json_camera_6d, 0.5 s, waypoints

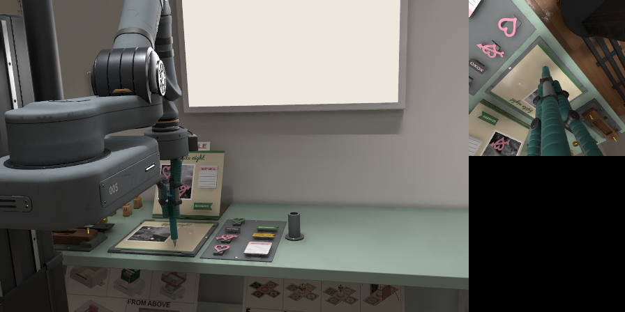R -149 133 1182, 5 98 21, -23 22 -95, 15. Base. Camera 463, -5 -98 -21
{"arm": {"position": [-0.149, 0.133, 1.182], "rotation": [0.973, 0.001, -0.231, -0.225, 0.220, -0.949], "gripper": 0.015}, "base": [0.000, 0.000, 0.000]}

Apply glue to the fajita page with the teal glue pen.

{"arm": {"position": [-0.108, 0.084, 1.178], "rotation": [0.973, 0.002, -0.230, -0.225, 0.221, -0.949], "gripper": 0.000}, "base": [0.000, 0.000, 0.000]}
